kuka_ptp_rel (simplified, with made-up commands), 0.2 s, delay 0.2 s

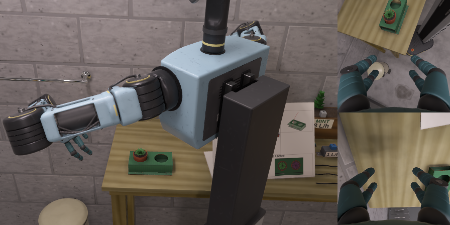R joints 85 63 -116 119 -109 64 108, 377 -245 129, 1 1 -100, -68 73 0, 78, tips 19 -47 131, 19 47 131, -19 47 131, -19 -46 131. L joints 69 68 -91 103 108 -62 -2, 413 223 172, -12 -48 -87, -90 42 -11, 70, tips 19 43 131, 19 -43 131, -19 -43 131, -19 43 131. Torso joints 877. Base. Camera -484 728 927, 59 -62 -52, -71 -71 4

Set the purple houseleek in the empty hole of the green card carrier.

R: PTP_REL {A1 -1.02, A2 8.57, A3 -0.74, A4 2.56, A5 -2.42, A6 -1.01, A7 -4.70}
R: GRIP(78.4)
L: PTP_REL {A1 0.00, A2 -0.06, A3 0.01, A4 -0.10, A5 0.03, A6 -0.03, A7 -0.03}
L: GRIP(69.9)
